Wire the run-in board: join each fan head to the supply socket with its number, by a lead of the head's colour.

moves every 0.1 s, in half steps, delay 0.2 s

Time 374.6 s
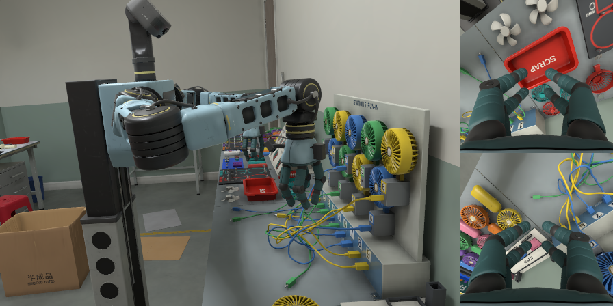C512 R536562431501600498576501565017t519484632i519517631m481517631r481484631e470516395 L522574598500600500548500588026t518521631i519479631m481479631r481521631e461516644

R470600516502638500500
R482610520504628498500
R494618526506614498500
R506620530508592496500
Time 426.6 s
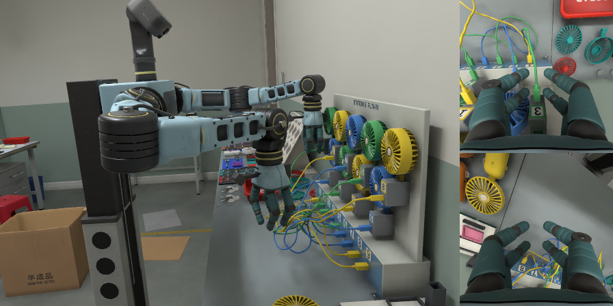C512 R521574439500600500452500588020t519482631i519518631m481518631r481482631e460516392 L571561555499600500505500600021t519519631i519482631m481481631r481519631e510517599

L446464506500502500500
L422462513500506500500e476494556
L392468521500510498500e461484584
L372476531500516498500e447484598
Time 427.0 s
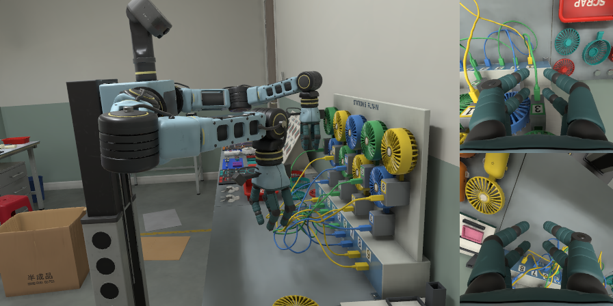C512 R521574439500600500452500588020t519482631i519518631m481518631r481482631e460516392 L568557555499600500506500600020t519518631i519482631m481481631r481518631e509517602

L362496549500520500500e433492607
L367514569500524502500
L385538593500528504500
L403556611500532504500
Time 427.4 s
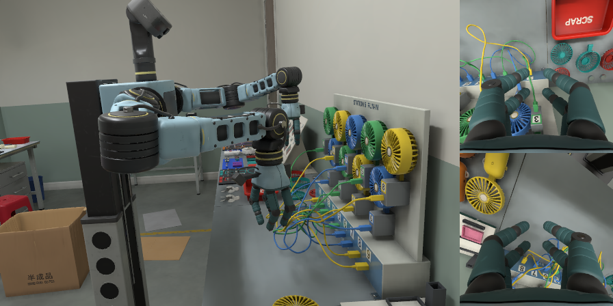C512 R521574439500600500452500588020t519482631i519518631m481518631r481482631e460516392 L551553559502600500513499599020t519518631i519482631m481482631r481518631e502515616

L417570625500534504500
L423576631500534502500
L429574631500534502500
L437570621500530502500
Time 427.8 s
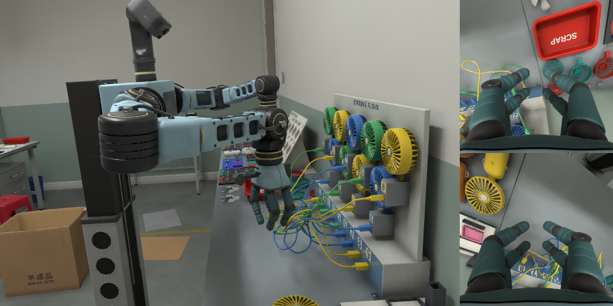C512 R521574439500600500452500588020t519482631i519518631m481518631r481482631e460516392 L535560574501600500528500596020t519518631i519482631m481482631r481518631e486517632

L449556598502526502500
L463542572502518502500
L476524542
hold
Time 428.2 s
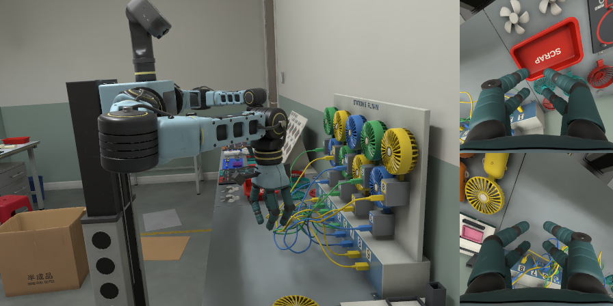C512 R521574439500600500452500588020t519482631i519518631m481518631r481482631e460516392 L524571593500600499544500590020t519518631i519482631m481482631r481518631e466516642

L494504508500502500500
hold
hold
L498498500
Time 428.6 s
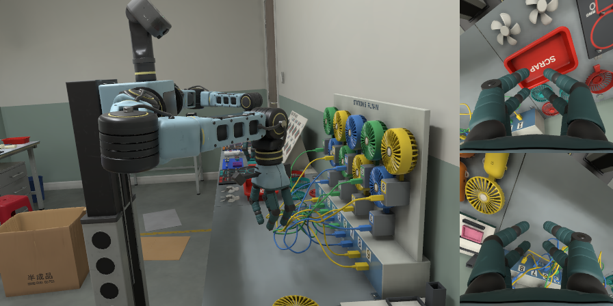C512 R521574439500600500452500588020t519482631i519518631m481518631r481482631e460516392 L522574598500600500548500588020t519518631i519482631m481482631r481518631e461515644

hold
hold
L498498498
hold
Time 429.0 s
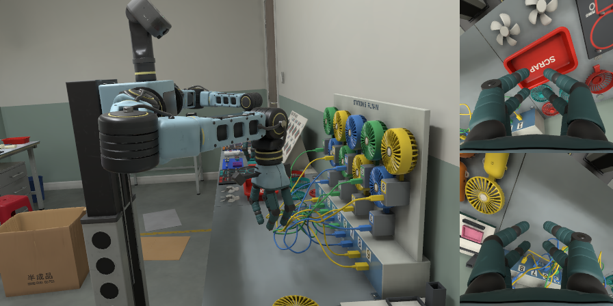C512 R521574439500600500452500588020t519482631i519518631m481518631r481482631e460516392 L522574598500600500548500588020t519518631i519482631m481482631r481518631e460515644

L498498498
hold
hold
hold
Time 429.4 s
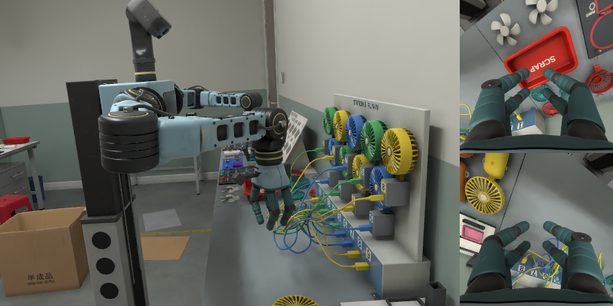C512 R521574439500600500452500588020t519482631i519518631m481518631r481482631e460516392 L522574598500600500548500588020t519518631i519482631m481482631r481518631e460515644

hold
L498500500
done
